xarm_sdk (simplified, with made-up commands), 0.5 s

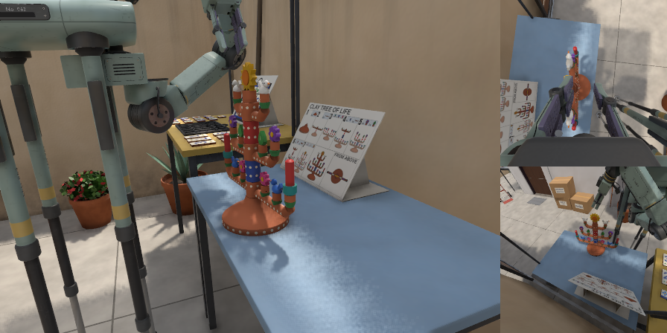R 421 -267 472, 4 -44 -90, -99 -10 1, 36. Base. Camera 185 -1040 408, 31 91 -29, 94 -34 -5
arm.set_servo_cartesian([420.6, -267.2, 472.1, 179.3, -26.0, -83.8])
arm.set_gripper_position(252)
base.move(0.0, 0.0, 0.0)

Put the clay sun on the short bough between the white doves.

arm.set_servo_cartesian([370.3, -271.8, 459.9, 179.4, -26.0, -83.8])
base.move(0.1, -0.1, 0.0)
